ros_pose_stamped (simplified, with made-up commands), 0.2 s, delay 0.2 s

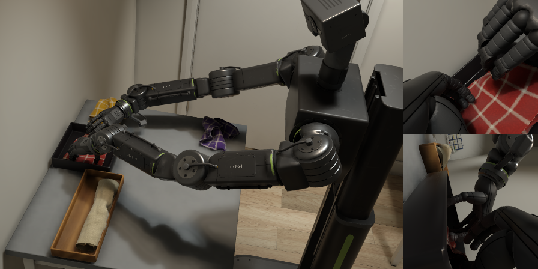R 702 -112 48, 66 38 -64, -2 87 50, 23, tips 12 22 105, 18 57 105, 4 57 105, -11 58 102, -24 59 92. L 703 -37 24, 6 -21 -98, -96 24 -11, 50, tips 13 -8 104, 18 -70 105, 4 -71 105, -11 -71 102, -23 -72 92. Base. Camera 286 1093 1111, 5 -78 -63, -98 -15 11
right_pose: {position: {x: 0.7015, y: -0.1116, z: 0.0476}, orientation: {x: 0.084, y: 0.902, z: 0.245, w: 0.345}}
right_gripper: {position: 0.0232}
right_thumb: {thumb_x: 0.0125, thumb_y: 0.0216, thumb_z: 0.1047}
right_index: {index_x: 0.0177, index_y: 0.0574, index_z: 0.1051}
right_middle: {middle_x: 0.0038, middle_y: 0.0573, middle_z: 0.1053}
right_ring: {ring_x: -0.0108, ring_y: 0.0578, ring_z: 0.1021}
right_little: {little_x: -0.0235, little_y: 0.0595, little_z: 0.0921}
left_pose: {position: {x: 0.7030, y: -0.0367, z: 0.0241}, orientation: {x: 0.609, y: -0.785, z: 0.103, w: 0.039}}
left_gripper: {position: 0.0503}
left_thumb: {thumb_x: 0.0127, thumb_y: -0.0078, thumb_z: 0.1045}
left_index: {index_x: 0.0178, index_y: -0.0705, index_z: 0.1052}
left_middle: {middle_x: 0.0037, middle_y: -0.0710, middle_z: 0.1053}
left_ring: {ring_x: -0.0107, ring_y: -0.0713, ring_z: 0.1021}
left_little: {little_x: -0.0228, little_y: -0.0725, little_z: 0.0917}
base: {forward: 0.0000, left: 0.0000, turn_left: 0.000}

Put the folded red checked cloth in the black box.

right_pose: {position: {x: 0.6976, y: -0.1305, z: 0.0557}, orientation: {x: 0.084, y: 0.903, z: 0.244, w: 0.344}}
right_gripper: {position: 0.0261}
right_thumb: {thumb_x: 0.0125, thumb_y: 0.0194, thumb_z: 0.1047}
right_index: {index_x: 0.0177, index_y: 0.0578, index_z: 0.1051}
right_middle: {middle_x: 0.0037, middle_y: 0.0585, middle_z: 0.1053}
right_ring: {ring_x: -0.0108, ring_y: 0.0590, ring_z: 0.1021}
right_little: {little_x: -0.0236, little_y: 0.0606, little_z: 0.0921}
left_pose: {position: {x: 0.7029, y: -0.0367, z: 0.0219}, orientation: {x: 0.610, y: -0.785, z: 0.103, w: 0.039}}
left_gripper: {position: 0.0505}
left_thumb: {thumb_x: 0.0137, thumb_y: -0.0074, thumb_z: 0.1046}
left_middle: {middle_x: 0.0037, middle_y: -0.0707, middle_z: 0.1053}
left_ring: {ring_x: -0.0100, ring_y: -0.0714, ring_z: 0.1021}
